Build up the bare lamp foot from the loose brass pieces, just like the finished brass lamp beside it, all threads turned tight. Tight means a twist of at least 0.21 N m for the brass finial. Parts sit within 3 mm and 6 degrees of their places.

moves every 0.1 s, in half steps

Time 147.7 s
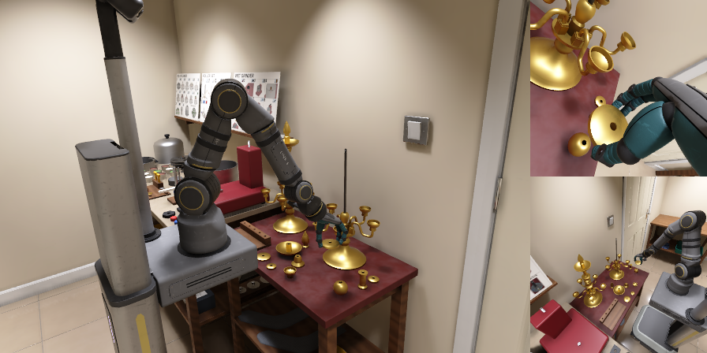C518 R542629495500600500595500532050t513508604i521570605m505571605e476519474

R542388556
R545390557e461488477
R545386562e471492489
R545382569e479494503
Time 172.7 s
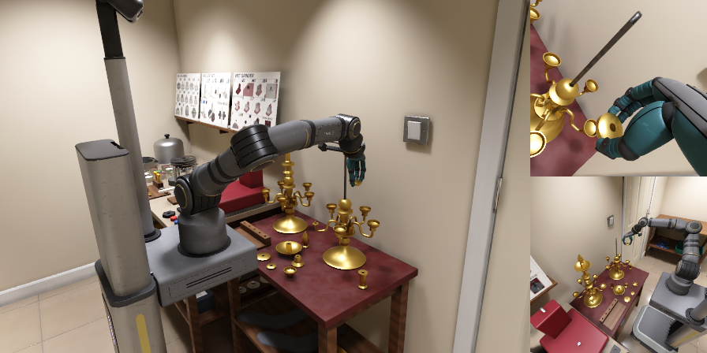C518 R564587514500600500562500579029t513517604i520558605m506559605e490541441

R480372549500528500500e470434552
R486384571500532500500e482440573
R492400590500532500500e496448588
R500434604500530500500e510464596
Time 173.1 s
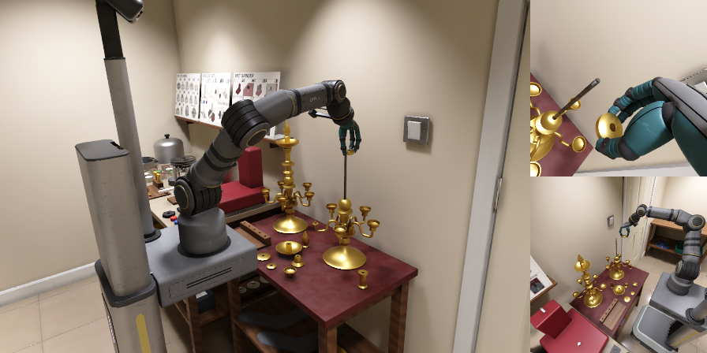C518 R561566525500600500576500566029t513517604i520558605m506559605e486530453

R508470602500526500500e518480591
R508508574499518498500e517494562
R507530540e510500529
R504530511
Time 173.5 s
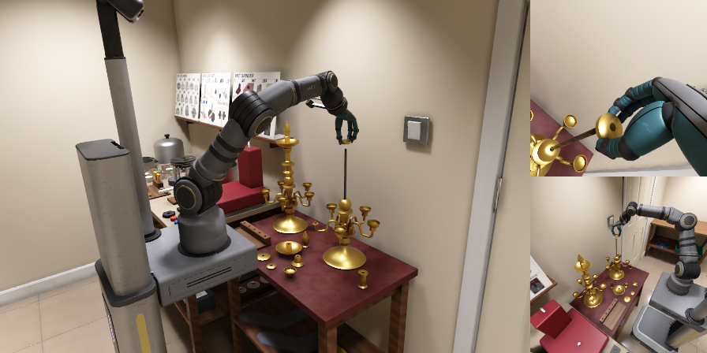C518 R562564539500600500583500555029t513517604i520558605m506559605e489528465

hold
hold
hold
hold
R500502500
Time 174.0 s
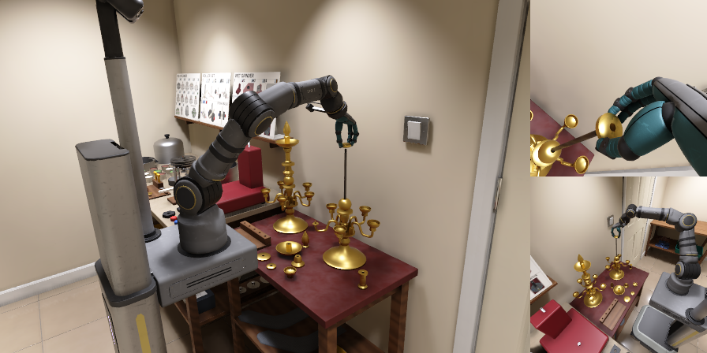C518 R562567540500600500583500556029t513517604i520558605m506559605e489528465

R501504502
R503506501
R503508501
R500510500
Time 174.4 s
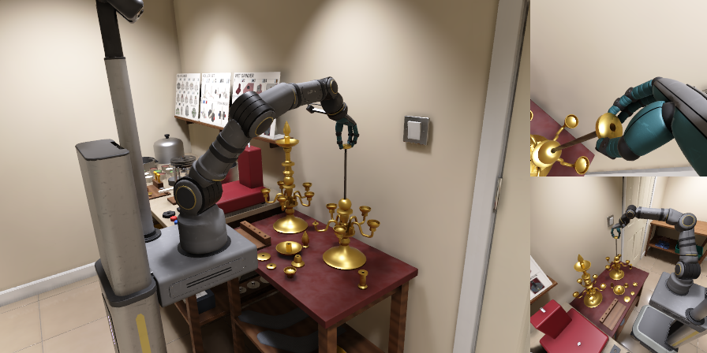C518 R563568540500600500583500556029t513517604i520558605m506559605e490528465

R500510500
hold
R502502499
hold
R500500500
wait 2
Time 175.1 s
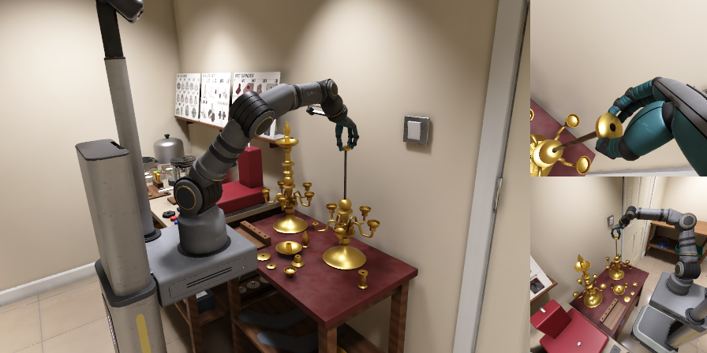C518 R563569540500600500583500556029t513517604i520558605m506559605e490528465

hold
R501516497511500507500
R504534495523500516500
R505558493536500525500
R505574493542500529500
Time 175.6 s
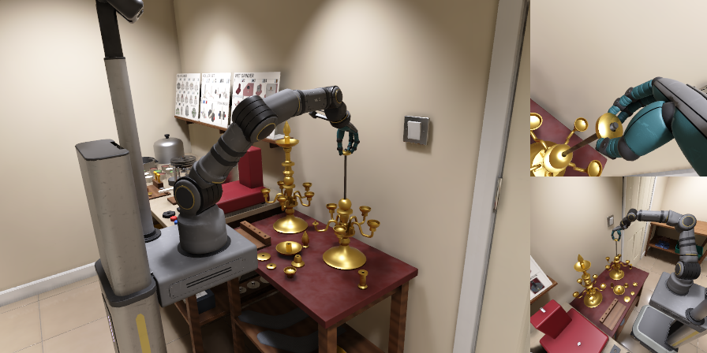C518 R563574540492599511583500556029t512517604i520558605m506559605e492532461

R503592494534500522500
R502606496e526546466
R501614497505500504500e523536484
R500616500e522532494
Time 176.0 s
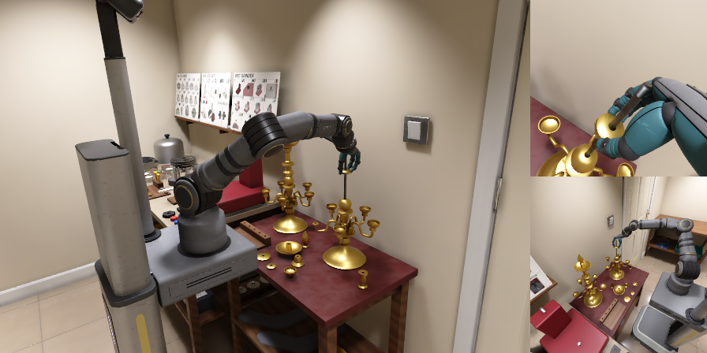C518 R563592539483595526583500556029t513517604i520558605m506559605e497540454

R500606500e521526500
R500594500
R500570500
R499548498
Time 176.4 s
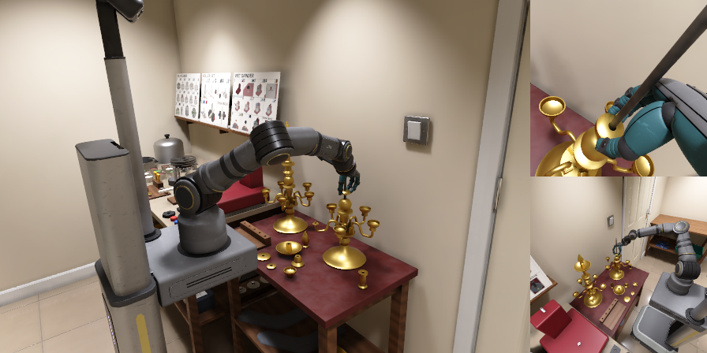C518 R563610539483595526583500556029t513517604i520558605m506559605e501544454

R500524500
hold
R500502500
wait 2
Rt501506499i499496499m500497499
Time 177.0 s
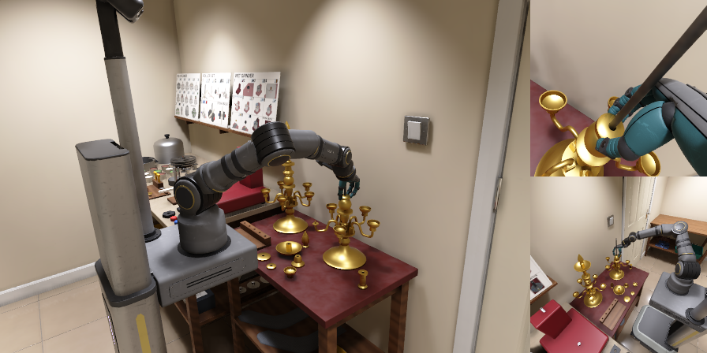C518 R563613539483595526583500556029t513517604i520558605m506559605e501545455

Rt500499500i500499500m500499500
Ri500501500m500501500
Rt500499500i500502500m500502500
Rt500499500i500503500m500503500
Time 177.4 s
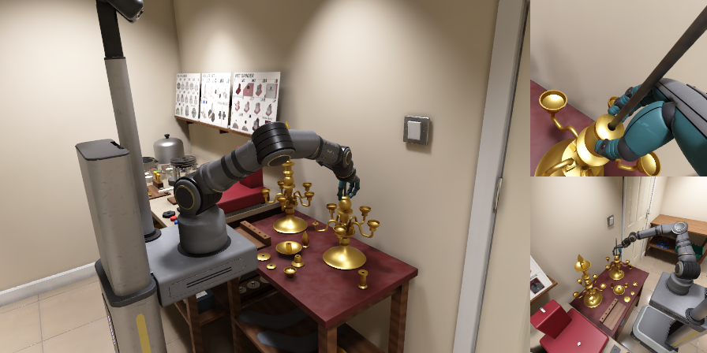C518 R563613539483595526583500556033t513515605i521560606m506560605e501545455

Rt500498500i500503500m500503500
Rt500493500i500508500m500508500
Rt500495500
hold
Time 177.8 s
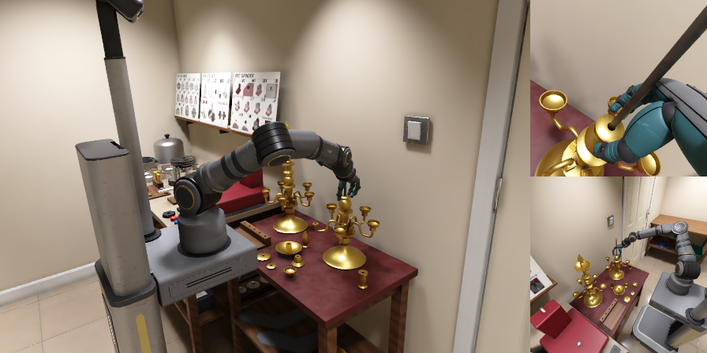C518 R563613539483595526583500556044t512510605i521567606m506567605e501545455

hold
hold
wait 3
R507486489
R512474477
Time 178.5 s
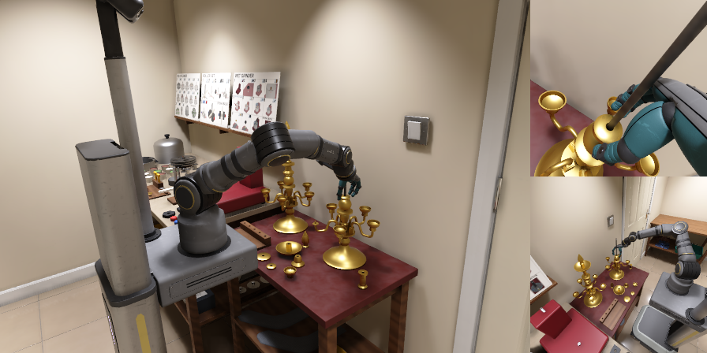C518 R563611538483595526583500555047t512509605i521569605m506569605e501545454

R508460454500502500500
R491460441500506500500
R445474446500510500500
R401498465500512500500
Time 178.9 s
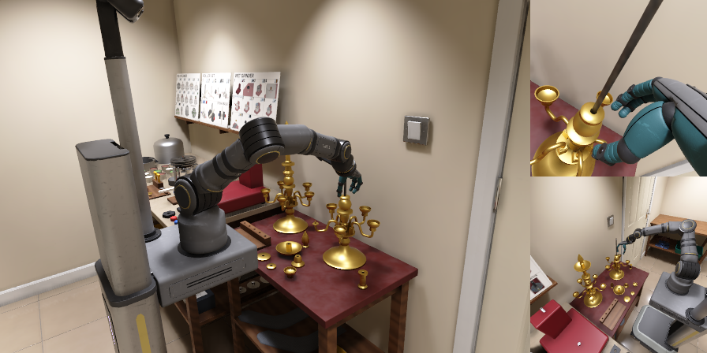C518 R559606529484595527585499552047t512509605i520569605m506569605e495541448

R373528484500514500500e409414507
R370552492499516503500
R390570497499514503500
R409578502499512503500
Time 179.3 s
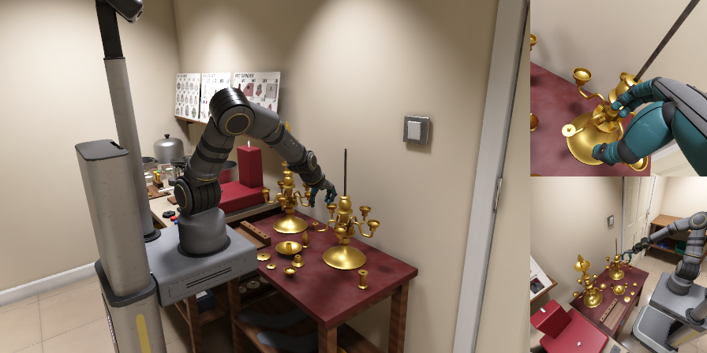C518 R537615528487595528590500544047t512509605i520569605m506569605e479525454

R429578505499510503500e469452629
R447574508501508502500e492478609
R461572509500508500500e518502578
R468578509500508500500
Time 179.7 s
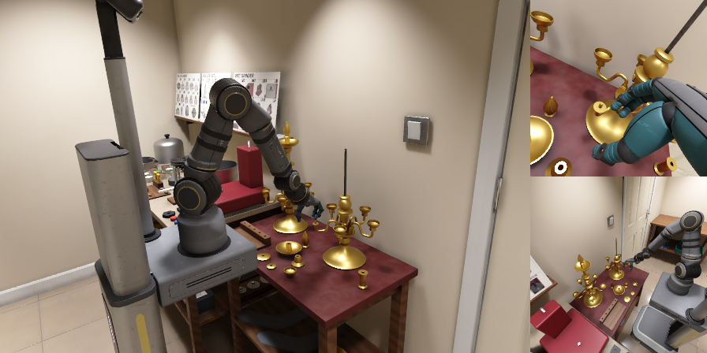C518 R527629530487595529592500539047t512509605i520569605m506569605e477519474

R466596513500510500500
R465616516499510498500
R465626516497510499500
R470620513497508499500
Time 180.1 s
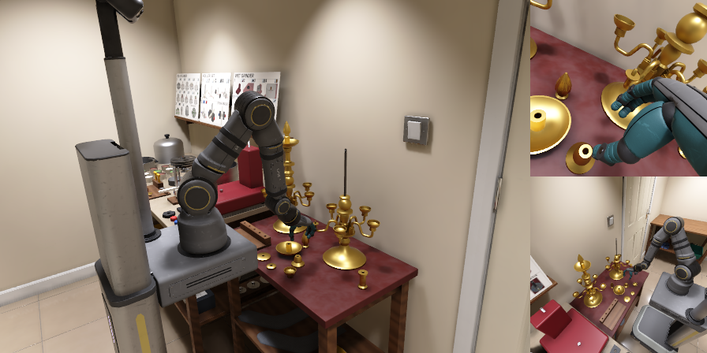C518 R521649533489595530594500534047t512509605i521569605m506569605e490528485

R479596508
R489570504
R497538502
hold
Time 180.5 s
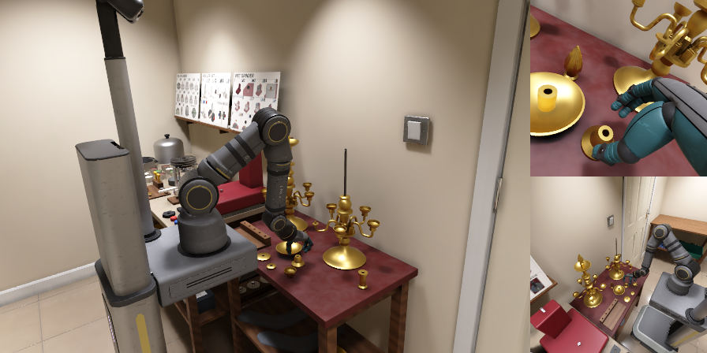C518 R519661533490595529595500532047t512509605i521569605m506569605e501541491

hold
hold
R502516499t500502500i499498500m500498500
R502532499t500506500
R502542499t500502500
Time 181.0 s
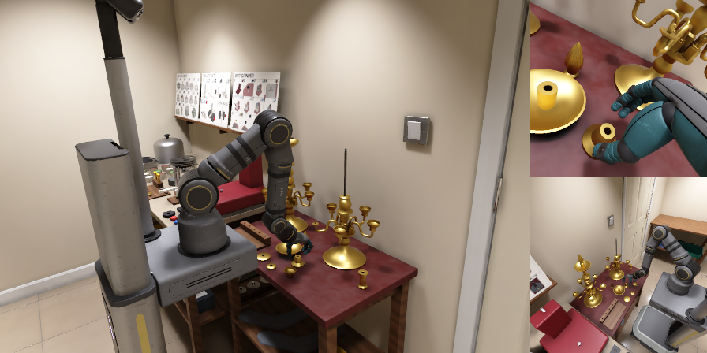C518 R519663533490595530595500532044t513511605i520568605m506568605e502543492

R500536500
R500524500500502500500
hold
hold
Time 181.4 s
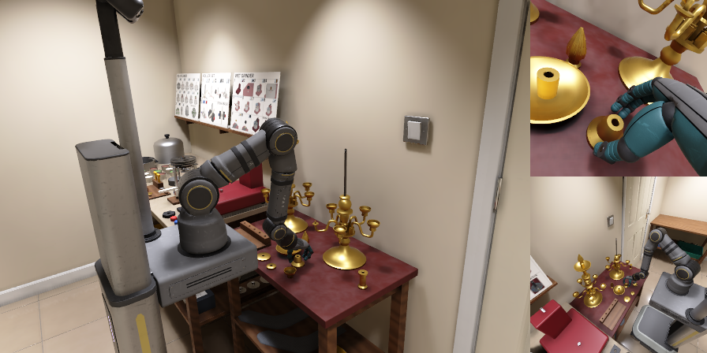C518 R519669534490595530595500532043t512512605i520567605m506567605e505548493

hold
Rt500502500i500497500m500497500
Rt500505500i500495500m500495500
Ri500495500m500495500
Rt500504500i500495500m500495500
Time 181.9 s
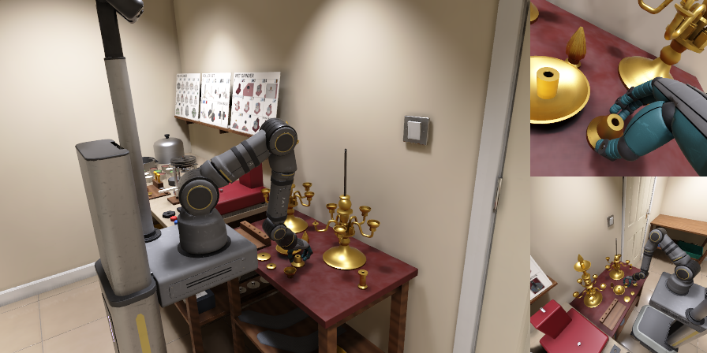C518 R519669533490595530595500532034t513516605i520562606m506562605e505548493

Rt500504500i500494500m500495500
Rt500504500i500494500m500495500
Rt500504500i500494500m500495500
Rt500505500m500495500
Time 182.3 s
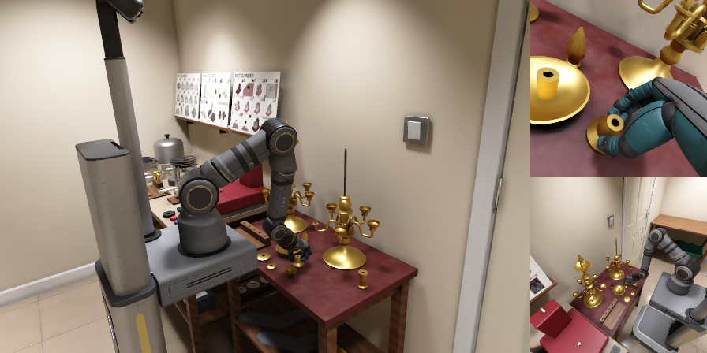C518 R519668534490595530595500532024t513520605i520556606m506557605e505548493

Rt500502500i500500499m499500500
Rt500506499i500496499m500498499
Rt501512497i499493498m500495498
Rt502517495i499490498m500492497
hold
R500494500i499490497m499491497
R500486500
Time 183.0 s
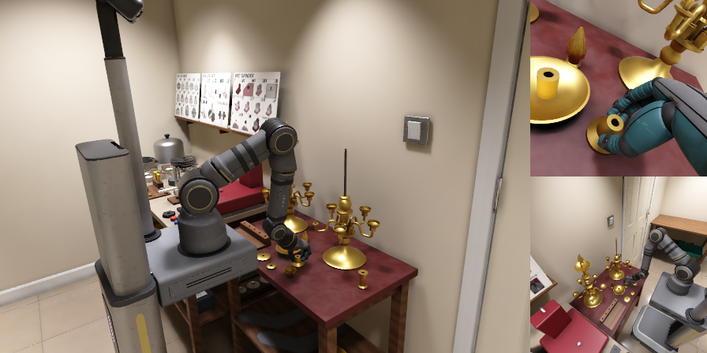C518 R519668533490595530595500532021t513521604i520555605m505556605e505548493

R502468499
R504448500
R509418499
R515394503
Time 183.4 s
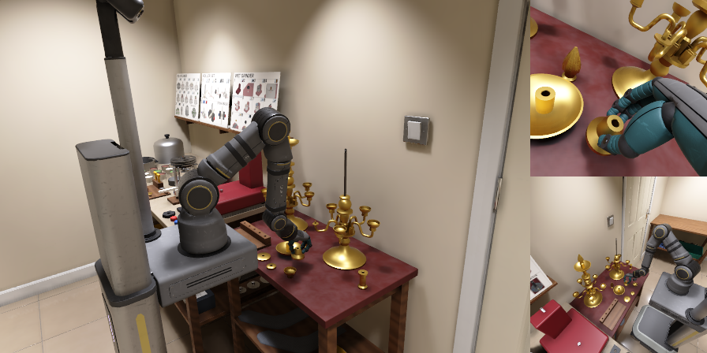C518 R520658534490595530595500532021t513521604i520554605m505556605e500540492

R527374503
R536364507
R544358504
R545358506
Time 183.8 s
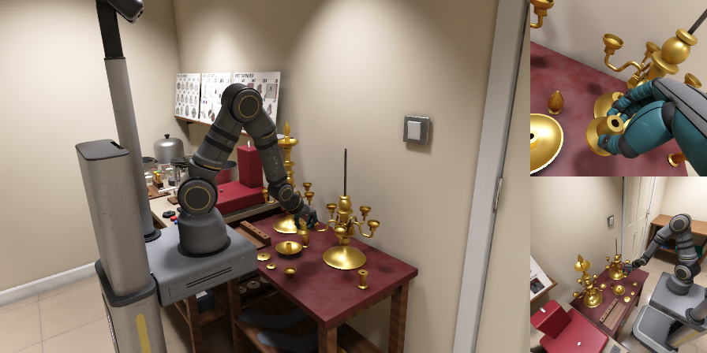C518 R526634535490595530595500532021t513521604i520554605m505556605e483523485

R542374505
R537392504
R534406503
R534404503
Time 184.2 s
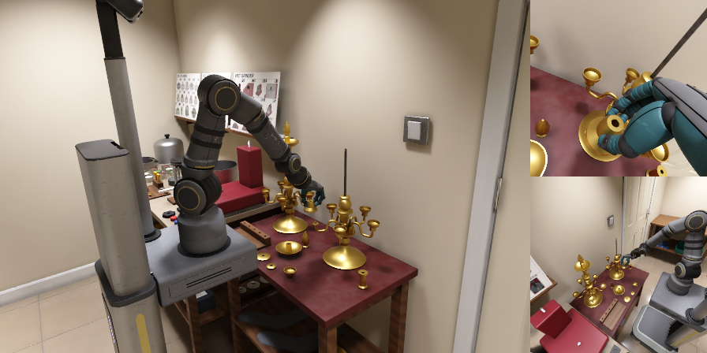C518 R533614535490595529595500532021t513521604i520554605m505556605e470517477

R535400505
R538390506
R541378506500498500500
R545366506
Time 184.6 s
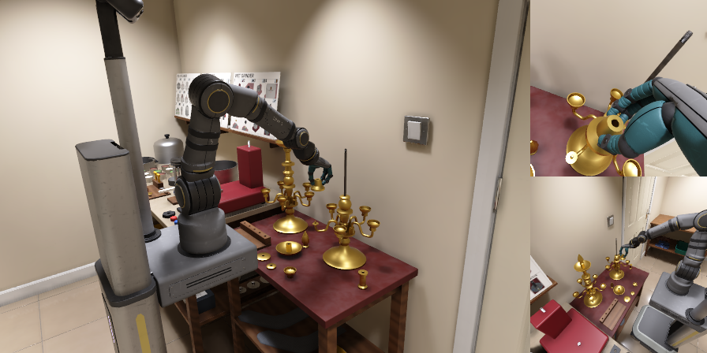C518 R539594536490595529595500532021t513521604i520554605m505556605e466516468

R548358507
R553358508
R561362509
R571374510
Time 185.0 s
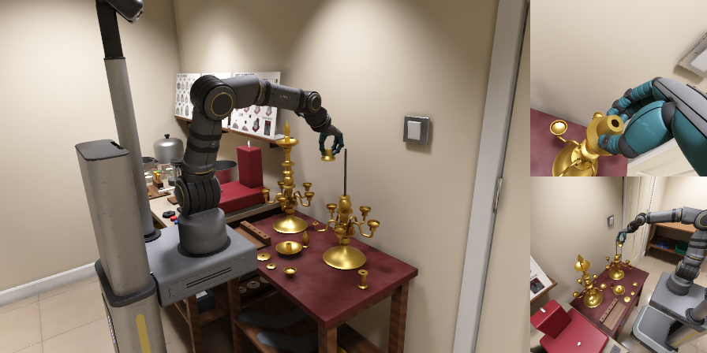C518 R549569537490595529595500532021t513521604i520554605m505555605e468517465

R581400513
R583436512
R561488509
R533520504
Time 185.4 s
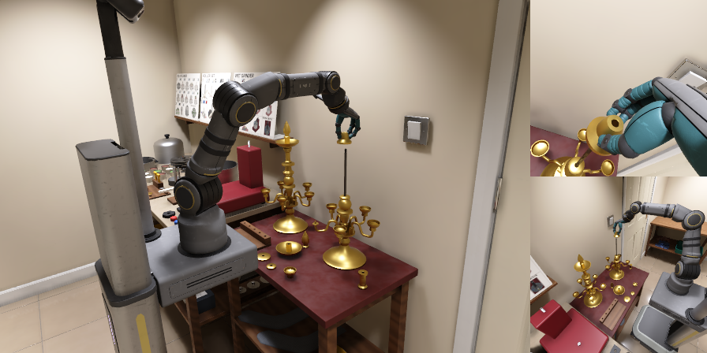C518 R562560539489595529595501532021t513521604i520554605m505555605e480522467

R510524501t501517495m501493497
hold
hold
hold
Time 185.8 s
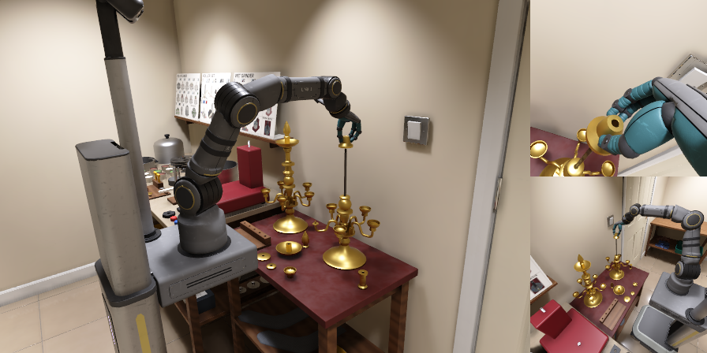C518 R562563539490595529595500532021t512521604i521554605m506556605e481522467

R500498500
R500500500
R500502500
R500506500
R500506500
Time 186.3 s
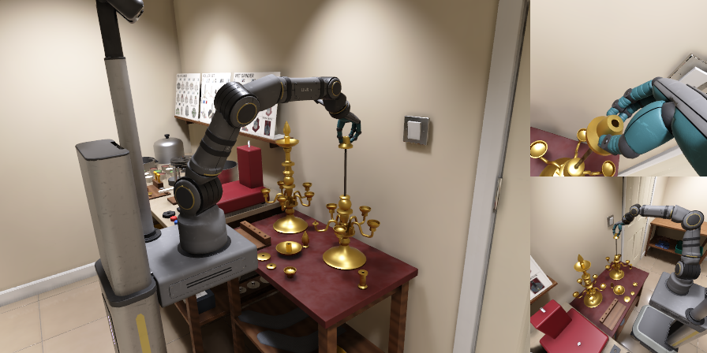C518 R562563539490595529595500532021t512521604i521554605m506556605e481522467

R500506500
R500508500
R502508499
R502506499
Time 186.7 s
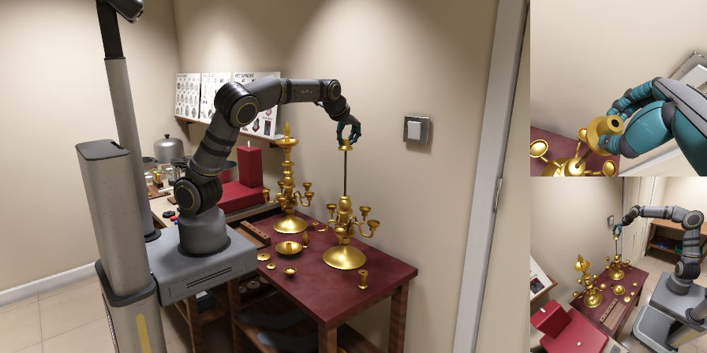C518 R562565539490595529595500532021t512521604i521554605m506556605e481522467

hold
hold
Rt503517495
hold
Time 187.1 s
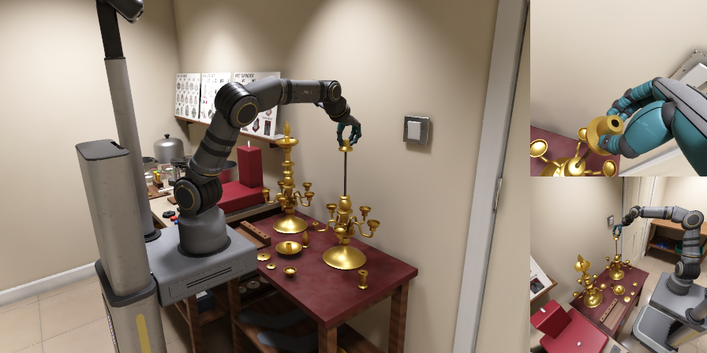C518 R562565539490595529595500532021t512521604i521554605m506556605e481522467

R500502500
R500516500
R500538500
R500564500
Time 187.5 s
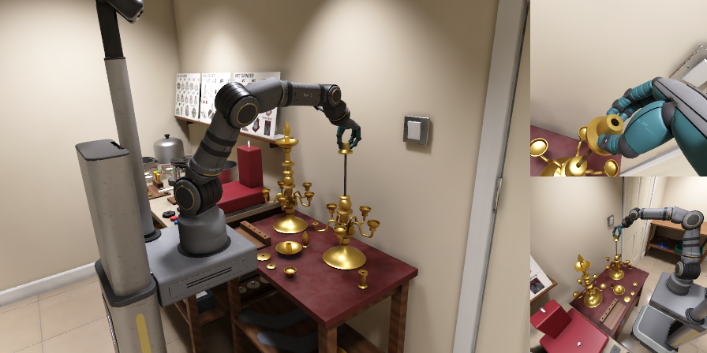C518 R562569539490595529595500532021t513521604i521554605m506556605e481522467

R499586498e514510492
R500600500
R499602498
R500602500
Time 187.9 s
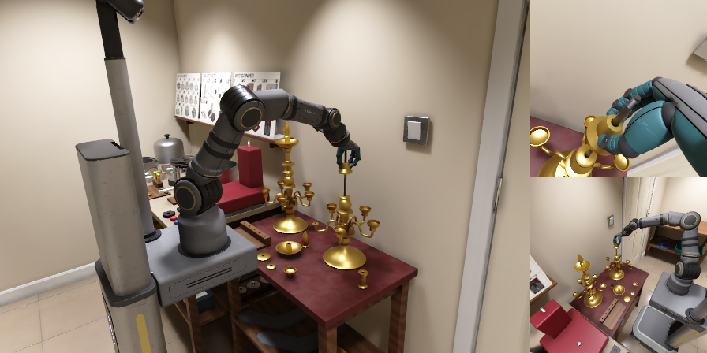C518 R562587539490595529595500532021t513521604i521554605m506556605e484524466

R500600500
R500588500
R499570498
R499550498
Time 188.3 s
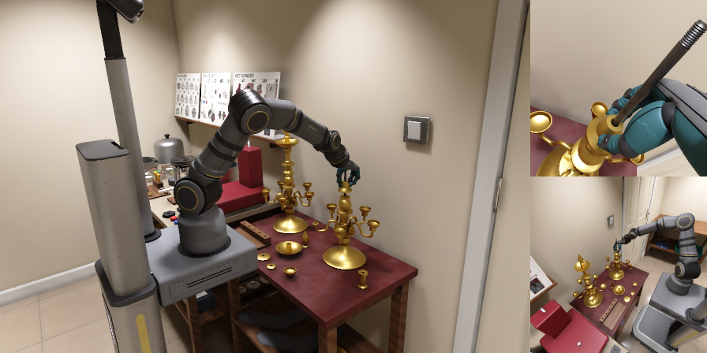C518 R562603539490595529595500532021t513521604i521554605m506556605e488527468

R499532498
R500516500
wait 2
Rt502515496i498492498
Rt501507499i499496499m500497499
Rt500499500i501500500m500501500
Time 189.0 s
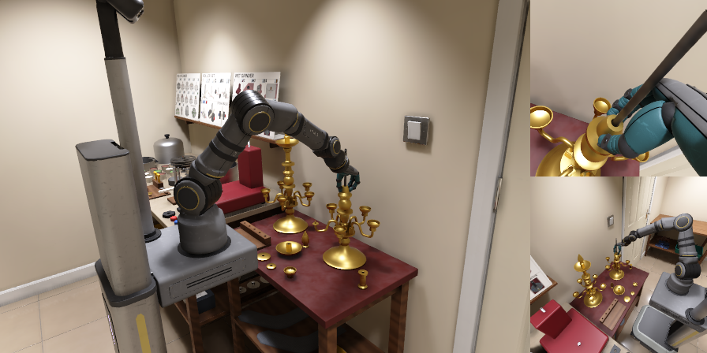C518 R562606539490595529595500532022t513521605i520555605m506556605e490528469

Rt500499500i500501500
Rt500499500i500502500m500502500
Rt500498500i500502500m500502500
Rt500496500i500504500m500504500
Rt500493500i500509500m500507500
Rt500495500i499508500
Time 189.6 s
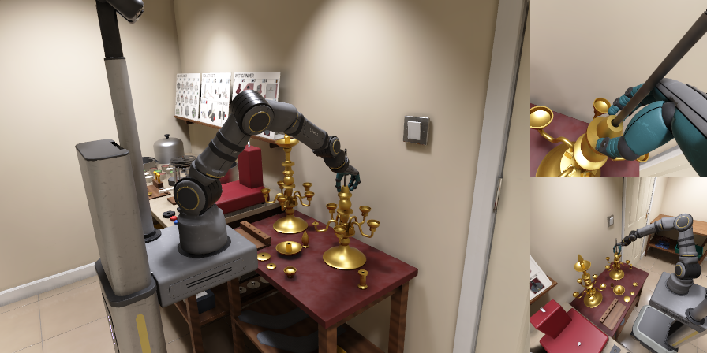C518 R562606539490595529595500532033t513516605i521560606m506562605e490528469

hold
Rm499502500
hold
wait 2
R505488488t500497500i500503500m500503500
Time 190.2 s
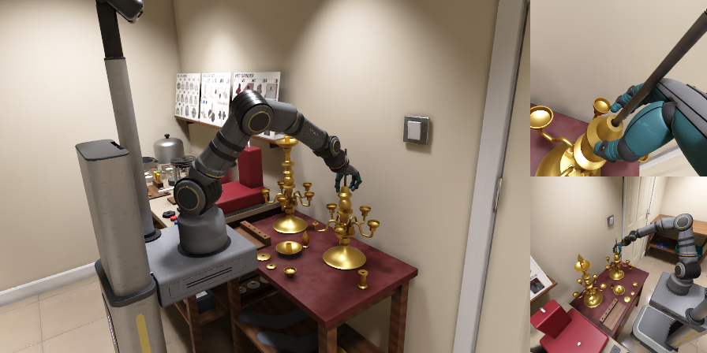C518 R562606539490595529595500532040t512513605i520566606m505566605e490528469

R507474473t500491500i500509500m500509500
R501460446500498500500t500486500i500514500m500514500
R486460432497492499500t500488500
R442476444495484499500e448480442
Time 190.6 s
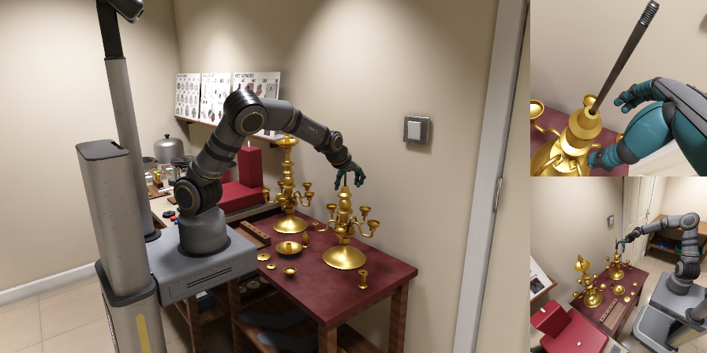C518 R561600530490595528594500534067t512500605i520579606m505579605e486526462

R396498473491476496500e435472459
R368524500490472494500
R364546512489468493500
R370566520490468494500
